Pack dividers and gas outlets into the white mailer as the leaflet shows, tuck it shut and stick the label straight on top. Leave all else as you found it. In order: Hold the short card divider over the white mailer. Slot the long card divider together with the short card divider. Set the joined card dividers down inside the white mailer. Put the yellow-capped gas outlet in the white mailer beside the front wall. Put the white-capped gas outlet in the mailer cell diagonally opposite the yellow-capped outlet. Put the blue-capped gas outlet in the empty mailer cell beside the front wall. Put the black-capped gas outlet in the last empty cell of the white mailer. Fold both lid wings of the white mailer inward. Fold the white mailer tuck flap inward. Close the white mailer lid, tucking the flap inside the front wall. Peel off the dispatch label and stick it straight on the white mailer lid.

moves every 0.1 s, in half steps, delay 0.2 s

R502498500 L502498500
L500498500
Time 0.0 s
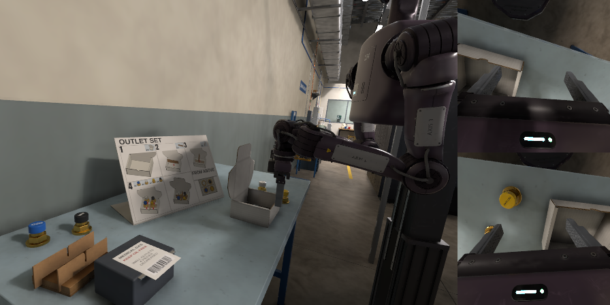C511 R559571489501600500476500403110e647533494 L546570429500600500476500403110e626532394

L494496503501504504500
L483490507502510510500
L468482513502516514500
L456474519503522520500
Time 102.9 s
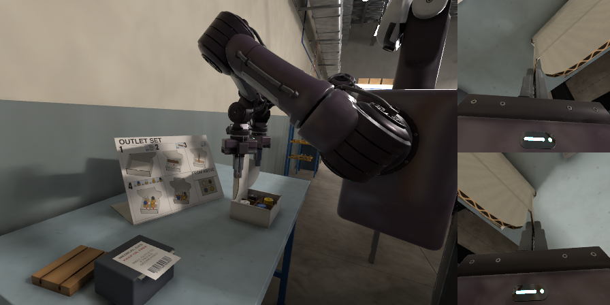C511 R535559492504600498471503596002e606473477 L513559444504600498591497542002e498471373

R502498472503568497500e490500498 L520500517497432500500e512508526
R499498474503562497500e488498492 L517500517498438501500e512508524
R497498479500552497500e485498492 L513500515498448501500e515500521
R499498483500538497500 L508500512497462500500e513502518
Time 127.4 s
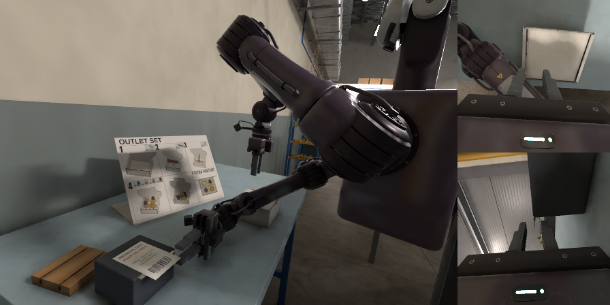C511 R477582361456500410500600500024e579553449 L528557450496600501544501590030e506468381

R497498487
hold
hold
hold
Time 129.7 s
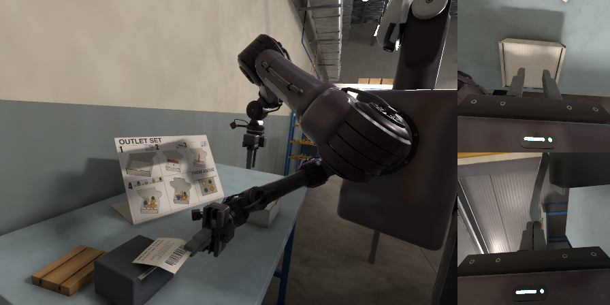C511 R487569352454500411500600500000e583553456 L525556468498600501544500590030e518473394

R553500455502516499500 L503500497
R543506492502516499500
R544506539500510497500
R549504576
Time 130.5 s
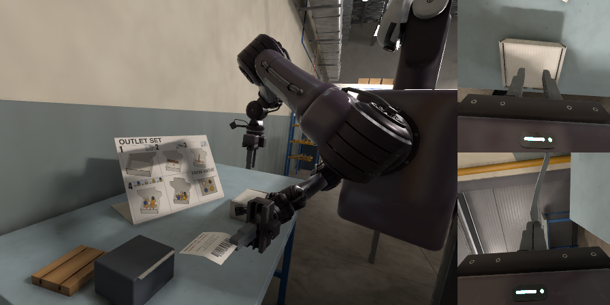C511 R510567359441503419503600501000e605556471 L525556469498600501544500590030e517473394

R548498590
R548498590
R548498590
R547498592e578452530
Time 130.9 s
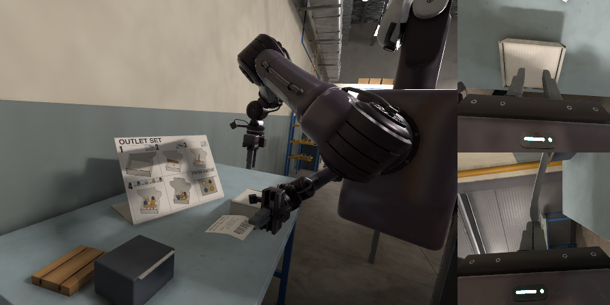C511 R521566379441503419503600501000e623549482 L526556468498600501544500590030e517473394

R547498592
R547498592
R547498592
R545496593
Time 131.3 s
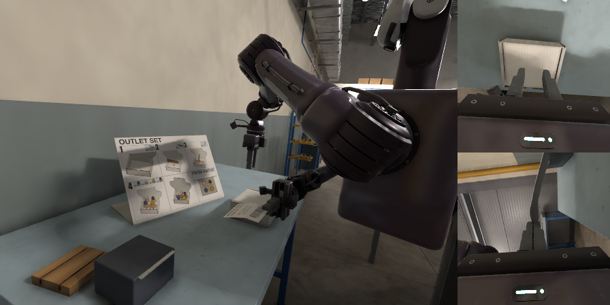C511 R531566400441503419503600501000e642538487 L526556469498600501544500590030e517473394

R544498594
R541500594
R539500595
R538498597500496500500
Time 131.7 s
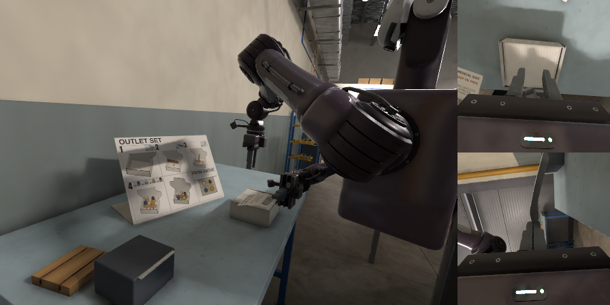C511 R542566421441503419503600501000e656530486 L526556469498600501544500590030e517473393

R535500596
R529502599
R514504599500496503500
R497508592500490503500
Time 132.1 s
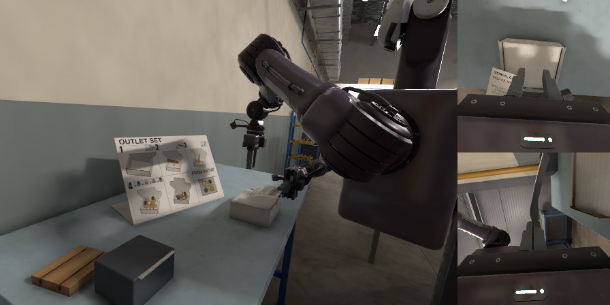C511 R550567443442503418503600501000e663525484 L526556469498600501544500590030e517473393

R480516572498480504500
R471520546498474504500
R477512520500482503500
R491502502
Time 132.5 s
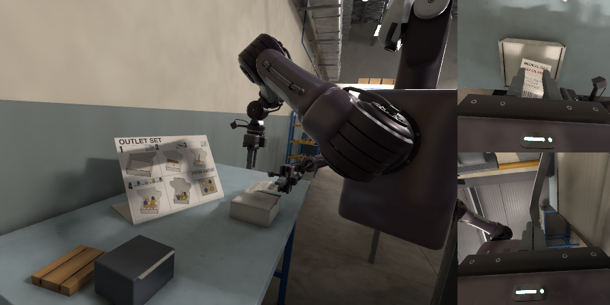C511 R549570462451500413501600500000e649526489 L526556469498600501544500590030e517472393

hold
R505498496
hold
hold
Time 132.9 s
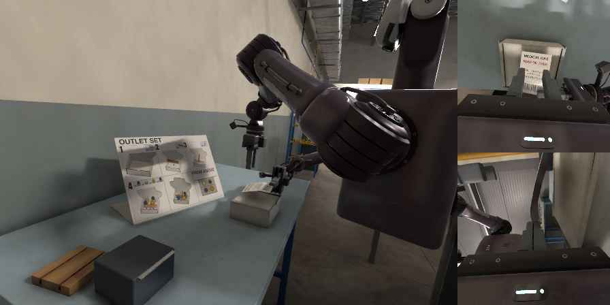C511 R547571463456500410500600500000e646526490 L526556468498600501544500590030e517472393

R495498497
R493498495 L496500493
hold
hold
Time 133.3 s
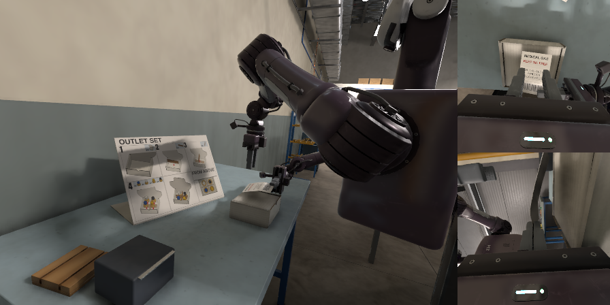C511 R546571463456500410500600500000e645526490 L525556469498600501544500590030e517472393

hold
R496504493500498500500 L500516494
R494508490500496500500 L501538492
R495512491 L498556491502498499500e488524508
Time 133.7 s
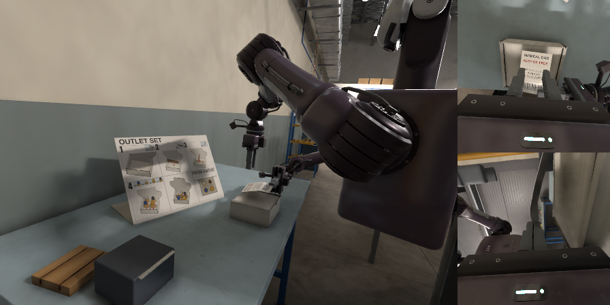C511 R546571463456500410500600500000e644526490 L525556468498600501544500590030e516473393

R498516494 L498566494
R500520497 L502570496
R502520499 L503566497
R502518496 L500554497
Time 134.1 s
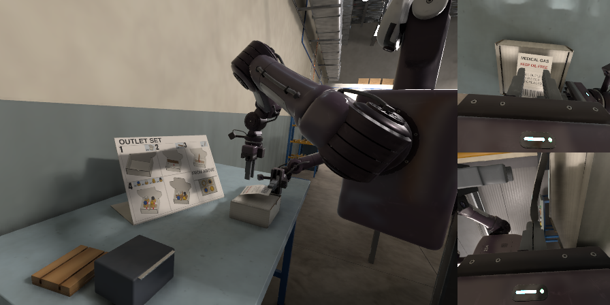C511 R545574462458500409500600500000e642528490 L525570467499600501543500590030e513479395

R500514494 L499540496
R500506497 L500528494
R500500497 L499522496
L500516497
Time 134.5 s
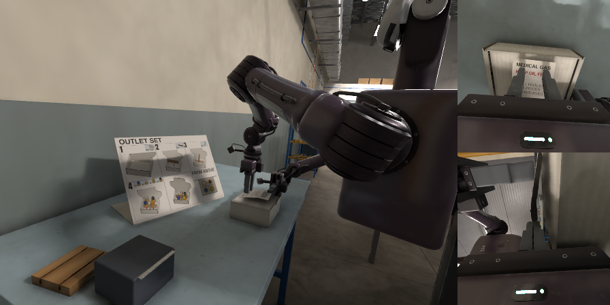C511 R545578462458500409500600500000e641529490 L525581467499600501543500590030e512485397

R500498497500500500511 L500510497
L500510497
hold
hold
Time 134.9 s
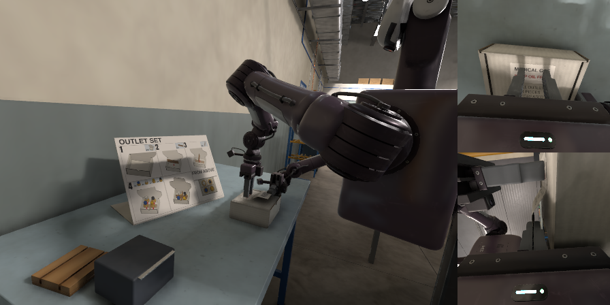C511 R545579462457500410500600500000e640529490 L525583467499600501543500590030e512486397

hold
hold
R508496493
R519494489
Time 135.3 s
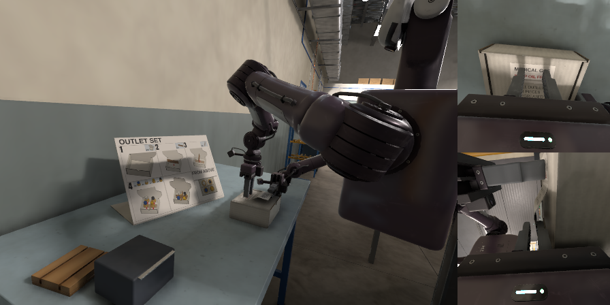C511 R545578462457500409500600500011e640529490 L525583467498600501543500590030e512486397

R531490481
R540486479499500498519
R533478493500500500500
R521472509 L500506497
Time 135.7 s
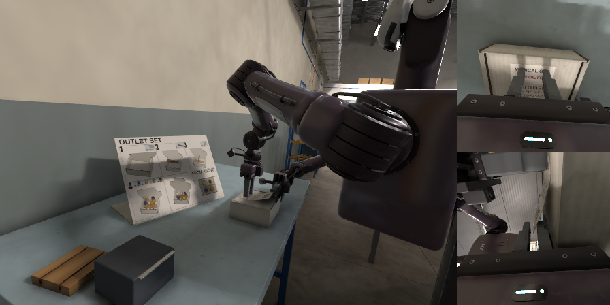C511 R550577459457500410500600500011e647527489 L525583467498600501543500590030e512486397

R509472526 L502500496
R503476540 L508494493
R501476547 L536494480501500502500
R502476546 L559496468503500503500
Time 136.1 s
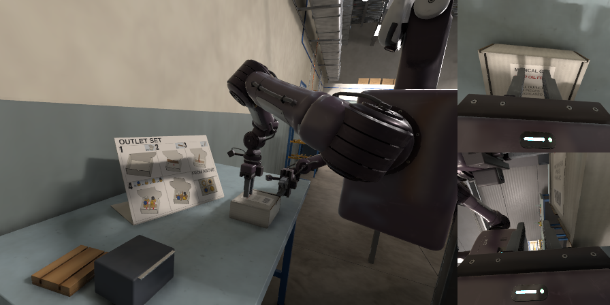C511 R554572463457500410500600500030e650523489 L525583467498600501543500590030e512486397

R504476544 L546504474
R502476546 L516510489
R499478548 L502510496
R498480544
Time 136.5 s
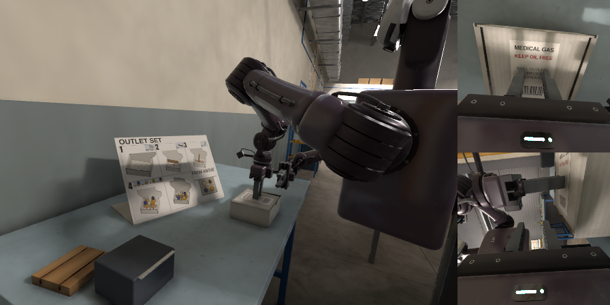C511 R555567474457500410500600500030e647520490 L534584463497600502543499590030e511485397

R500486524 L500502497
R500494506 L506494495
L533494483501500502500
L553498470503500503500e512492505
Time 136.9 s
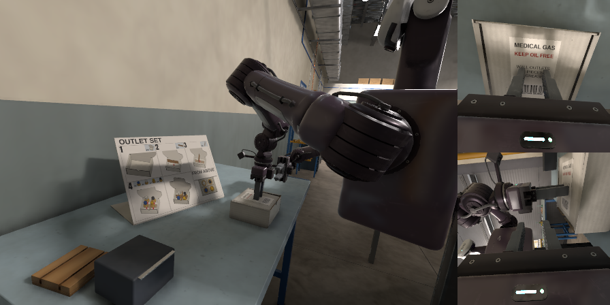C511 R555563482457500410500600500030e645519491 L535584463497600502543500590030e511485397

L543506476
L516512489501500502500
L500510497
hold
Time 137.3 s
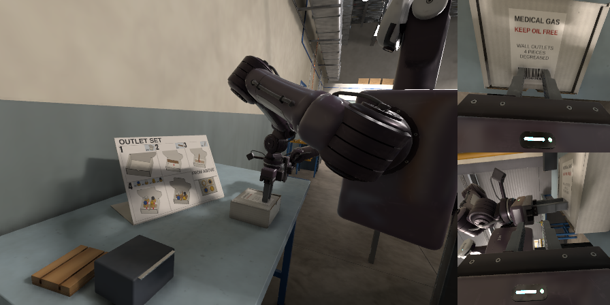C511 R555563482457500410500600500030e645519491 L543584459495600503543499590030e513484397

hold
hold
hold
hold
hold
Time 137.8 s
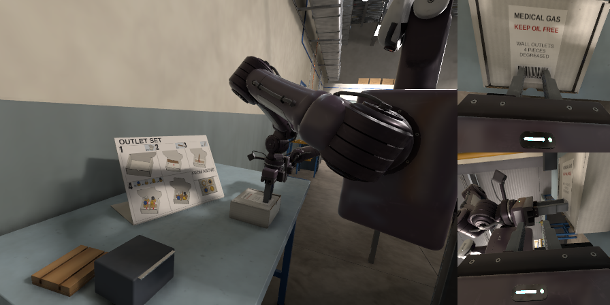C511 R555563482457500410500600500030e644519491 L543584459495600503543500590030e513484397

R503500497
hold
R500498497
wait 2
L500492497
L497470497500500500520
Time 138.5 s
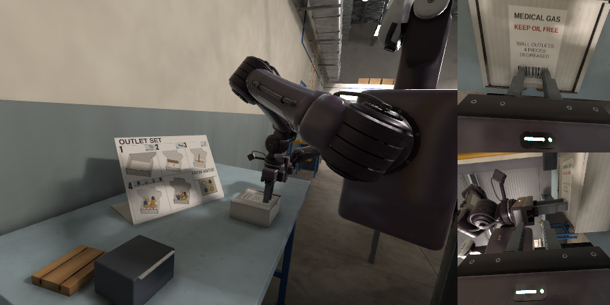C511 R555563482457500410500600500030e645519491 L543584459495600503543500590030e513484397

L485444495
L472426489
L463420487
L461418488
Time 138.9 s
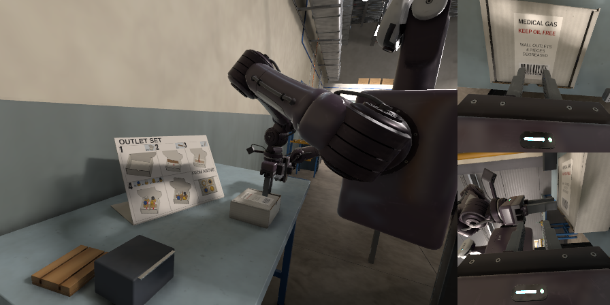C511 R555564482457500410500600500030e645519491 L540574458495600503543500590038e511478393

L462418490e502456469
L467424492e515446469
L481454493e516464481
hold
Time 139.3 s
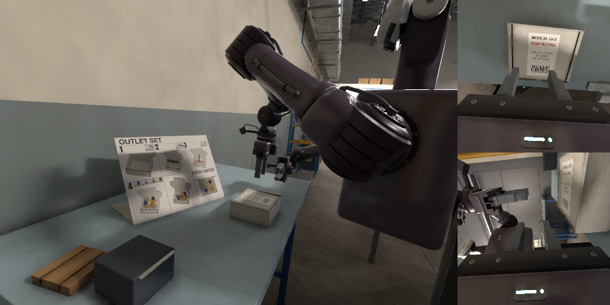C511 R555563482457500410500600500030e645519491 L531556457495600503543499590050e511467385

L499500496
hold
hold
hold
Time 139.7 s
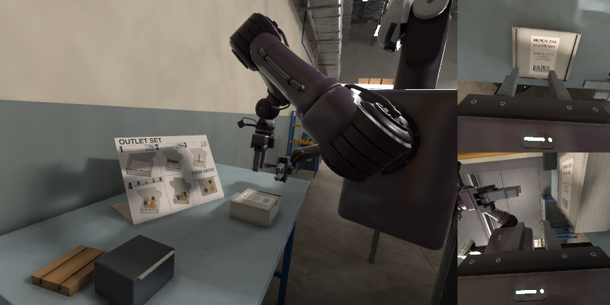C511 R555564482457500410500600500030e645519491 L531554456495600502543500590050e512466384

hold
L500498497
hold
hold
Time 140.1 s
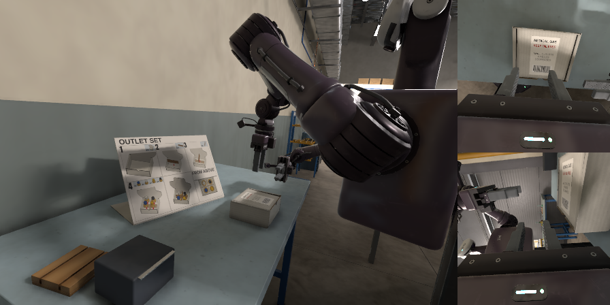C511 R555563482457500410500600500030e645519491 L531554456495600502543500590050e512466384

R500498497
hold
hold
